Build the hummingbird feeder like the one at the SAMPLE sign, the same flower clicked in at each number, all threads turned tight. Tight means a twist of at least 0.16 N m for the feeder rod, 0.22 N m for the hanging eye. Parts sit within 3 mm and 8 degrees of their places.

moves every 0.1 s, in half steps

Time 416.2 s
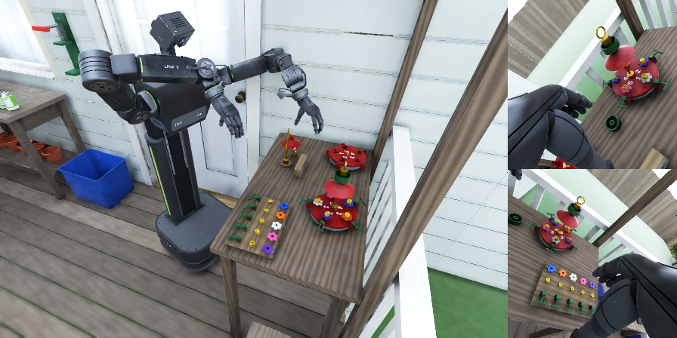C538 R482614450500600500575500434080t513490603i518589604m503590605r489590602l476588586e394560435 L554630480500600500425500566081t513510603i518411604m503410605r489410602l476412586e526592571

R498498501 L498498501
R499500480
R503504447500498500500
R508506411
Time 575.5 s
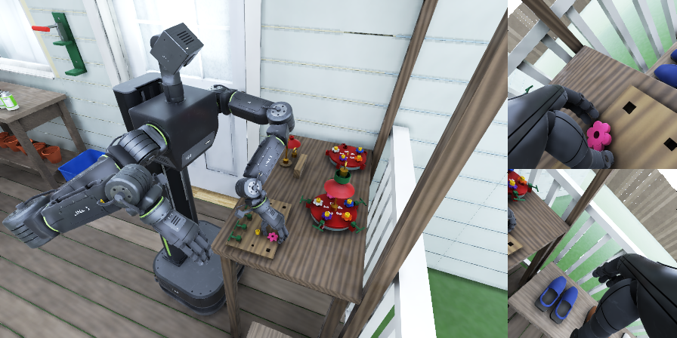C538 R464631342500600500595500468080t513490603i518589604m503590605r489590602l476588586e375619352 L518687392502600499411502546044t512489604i520433605m505432605r492466556l482467550e526613467

L500502502500500498500t500492500i500508500m500508500
Lt500498500i500503500m500503500
Lt501493500i500502500m500502500r500500499l501500499
Lt501487498i499503499m500503499r500500497l501500498
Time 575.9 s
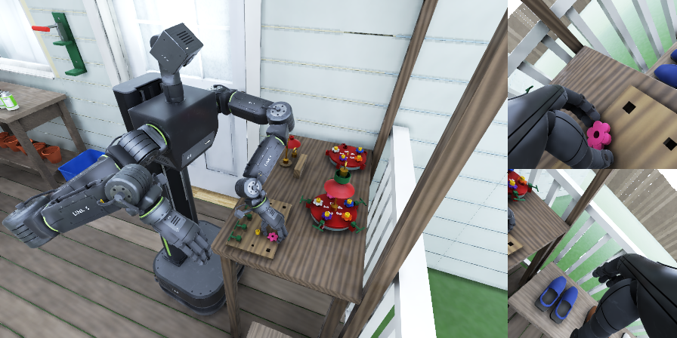C538 R464631342500600500595500468080t513490603i518589604m503590605r489590602l476588586e375619352 L518687392502600499412502547038t512488605i520438605m505437605r492466555l482467549e526613467

Lt501485498i499504499m500504499
Li500504499m500504499r500500497l500500498
Lt501489498i500505499m500504499l500500498
L501498504r500500498
L504476507t501489498r500500498l500500498
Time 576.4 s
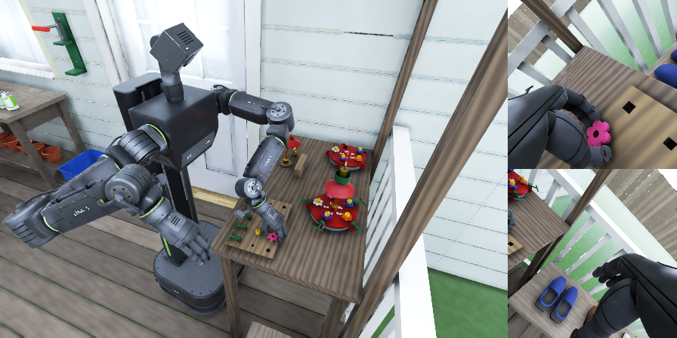C538 R464631342500600500595500468080t513490603i518589604m503590605r489590602l476588586e375619352 L518687392502600499412503547031t513483604i520439605m505439604r492467552l482467546e526613467

L510452514m500504499r500500498e505450513
L531438542r500500498l500499498e518428539
L552440576e532428570
L569446598500502500500e544444603
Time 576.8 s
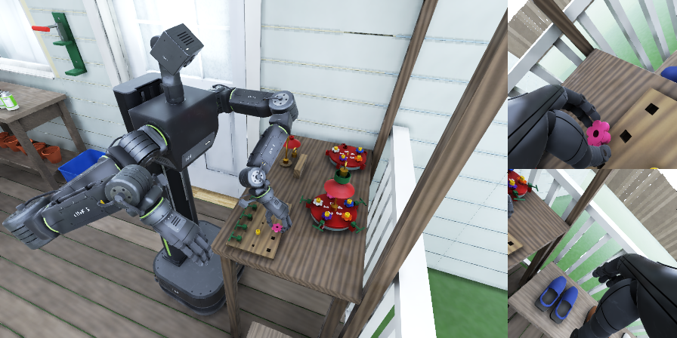C538 R464631342500600500595500468080t513490603i518589604m503590605r489590602l476588586e375619352 L523678398503600498412504546031t513483604i520439605m505439604r492467549l482466544e529603474

L575450605r500499499l500499499e540452614
L578452607e534460621
L576454607e524464624
L576452607e520482631
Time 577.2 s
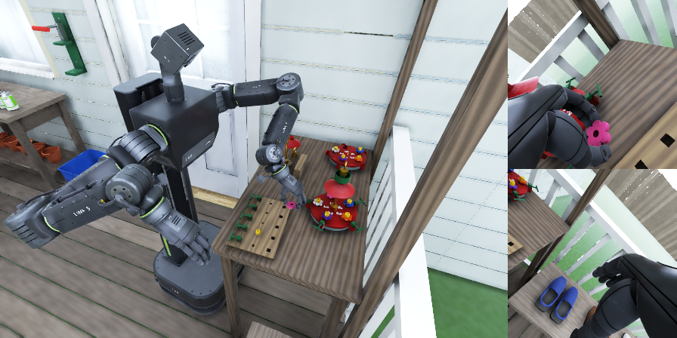C538 R465631342500600500595500468080t513490603i518589604m503590605r489590602l476588586e375619352 L537669417503600498412504547031t513483604i520439605m505439604r492466548l482465543e536595495

L576454609r500499499e510486633
L578456608
L578460608
L579470610
